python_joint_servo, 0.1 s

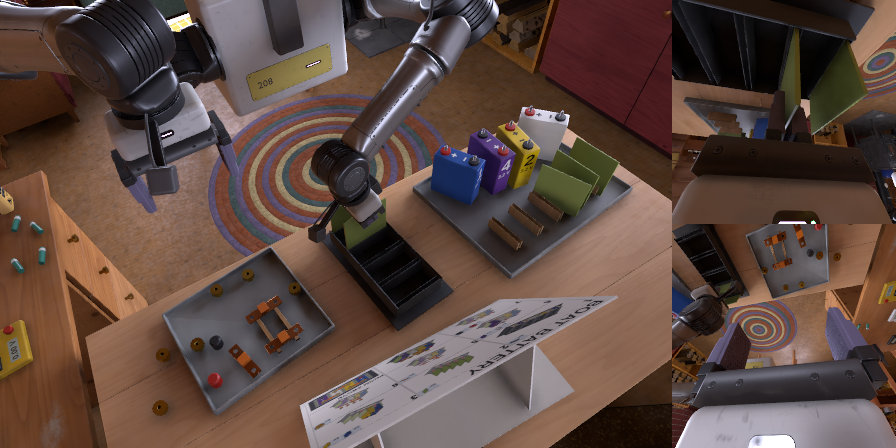R joints 142 39 -124 80 -53 99 -148, 526 -303 425, 0 0 -100, 0 -100 0, 94. L joints 110 -1 -119 90 -69 77 -4, 472 -37 105, -2 26 -97, -100 -9 0, 4. Torso joints 479. Base. Camera 954 -295 799, -57 23 -79, 48 87 -10
right.servo_j([2.475, 0.686, -2.168, 1.404, -0.931, 1.736, -2.579])
right.gripper.move(0.094)
left.servo_j([1.924, -0.012, -2.082, 1.575, -1.197, 1.350, -0.076])
left.gripper.move(0.004)
torso.move(0.479)
base.move(0.000, 0.000, 0.000)

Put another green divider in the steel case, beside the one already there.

left.servo_j([1.901, -0.018, -2.097, 1.572, -1.215, 1.331, -0.068])
left.gripper.move(0.000)
